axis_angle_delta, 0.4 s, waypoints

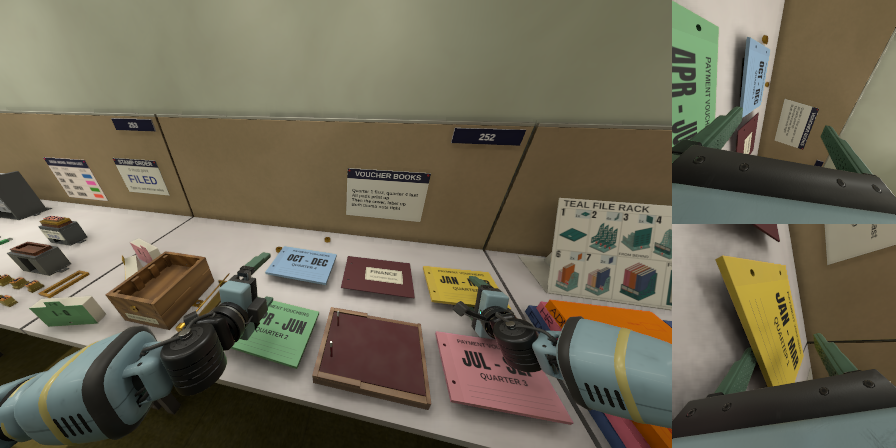R 716 -267 834, 93 5 -37, 37 1 93, 80. L 540 258 954, 98 0 -21, 21 0 98, 110. Base. Head 12 31. Camera 201 19 1336, 84 18 -52, 21 -98 0

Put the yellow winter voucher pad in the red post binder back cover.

right position: -0.2 0.0 0.5; gripper: 2.3
left position: -3.5 0.2 -2.8; rotation: -0.02 0.05 -1.00 1.3; gripper: 5.4
head: 0.1 -0.1
